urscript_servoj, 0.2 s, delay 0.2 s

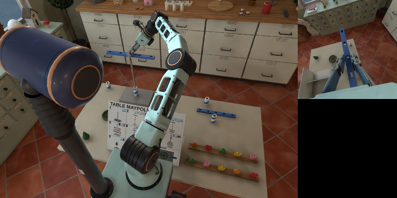R joints 20 59 68 59 -17 68 -65, 648 269 381, 1 64 -77, 100 0 1, 22. Torso joints 371. Base. Camera -292 -184 1065, 64 26 -72, 29 -95 -8
servoj([0.3479, 1.0309, 1.1830, 1.0368, -0.3029, 1.1929, -1.1316])
rq_move(215)
set_torso([0.371])
set_base([0.000, 0.000, 0.0000])

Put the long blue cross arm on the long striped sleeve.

servoj([0.3816, 1.0545, 1.2066, 1.1065, -0.3357, 1.1448, -1.1258])
rq_move(255)
set_torso([0.372])
